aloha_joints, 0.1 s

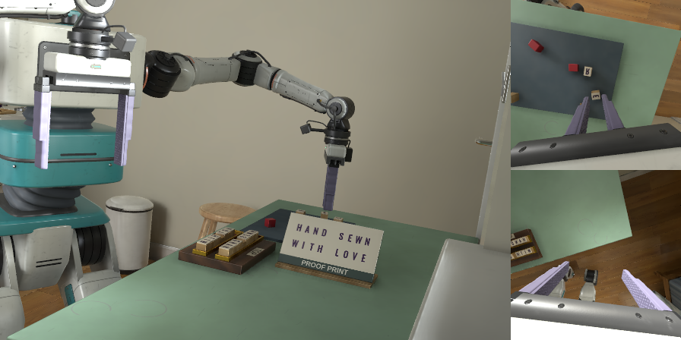R joints 110 37 -91 105 -71 96 -111, 417 -141 227, 0 0 -100, 0 -100 0, 128. L joints 52 101 -68 84 -81 75 -153, 293 653 56, 0 0 -100, -69 73 0, 30. Torso joints 301. Base. Camera 1331 -632 418, -71 68 -17, 68 73 11
[0.911, 1.771, -1.194, 1.471, -1.420, 1.312, -2.678, 0.23, 1.928, 0.646, -1.591, 1.835, -1.243, 1.683, -1.936, 1.00, 0.301, 0.000, 0.000, 0.000]

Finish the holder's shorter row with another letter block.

[0.902, 1.758, -1.212, 1.454, -1.409, 1.289, -2.698, 0.23, 1.928, 0.645, -1.591, 1.835, -1.243, 1.683, -1.936, 1.00, 0.301, 0.000, 0.000, 0.000]
